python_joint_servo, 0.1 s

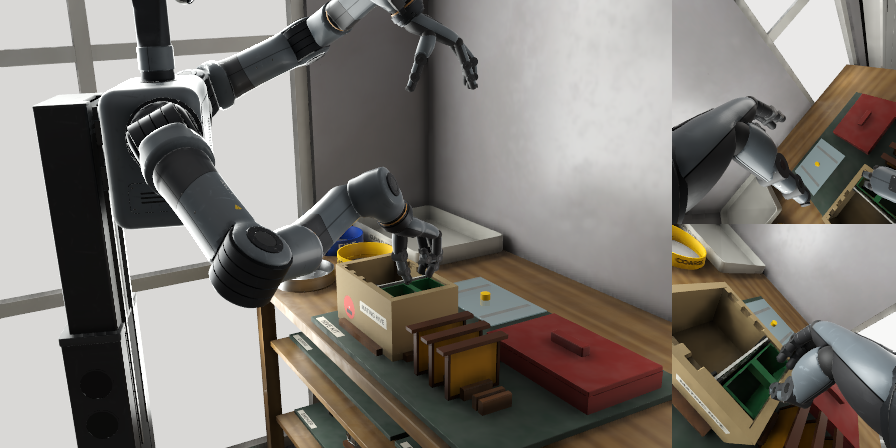R joints 27 59 -49 129 34 -58 37, 507 -99 172, 6 3 -100, 83 56 7, 32, tips 17 23 123, 26 71 125, 6 71 124, -13 40 66. L joints 102 45 -58 80 -107 94 -126, 580 -9 519, 0 0 -100, -100 0 0, 96, tips 17 13 122, 29 -106 123, 6 -107 125, -18 -107 121. Torso joints 789. Base. Camera 217 -1350 659, 11 95 -29, 99 -12 -4
right.servo_j([0.465, 1.035, -0.850, 2.251, 0.588, -1.008, 0.648])
right.gripper.move(0.032)
right.move_thumb(0.017, 0.023, 0.123)
right.move_index(0.026, 0.071, 0.125)
right.move_middle(0.006, 0.071, 0.124)
right.move_ring(-0.013, 0.040, 0.066)
left.servo_j([1.781, 0.790, -1.009, 1.398, -1.859, 1.641, -2.192])
left.gripper.move(0.096)
left.move_thumb(0.017, 0.013, 0.122)
left.move_index(0.029, -0.106, 0.123)
left.move_middle(0.006, -0.107, 0.125)
left.move_ring(-0.018, -0.107, 0.121)
torso.move(0.789)
base.move(0.000, 0.000, 0.000)

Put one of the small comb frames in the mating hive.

right.servo_j([0.521, 1.147, -0.835, 2.219, 0.899, -0.855, 0.335])
left.servo_j([1.780, 0.792, -1.008, 1.398, -1.859, 1.640, -2.194])
